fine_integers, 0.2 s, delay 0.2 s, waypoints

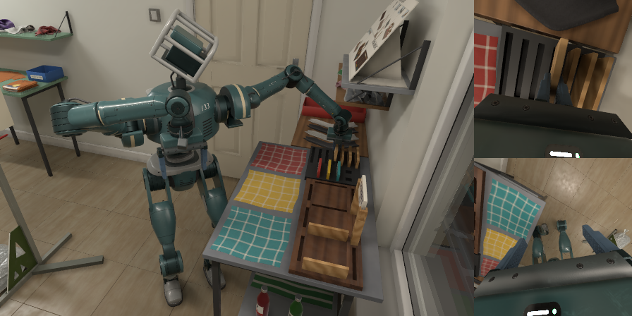R 403 -105 1101, 0 0 -100, 0 -100 0, 110. L 117 749 837, -25 23 -94, 65 76 2, 11. Base. Camera 1184 -295 1629, -77 36 -52, 41 91 2
40279,-10527,110116,31415,1,0,11000,11662,74852,83736,-9640,-26414,-1915,1120,0,0,0

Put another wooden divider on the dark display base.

40304,-10524,110065,31416,6,5,11000,12269,74288,86724,-9815,-26446,-1813,18,10,-17,-10
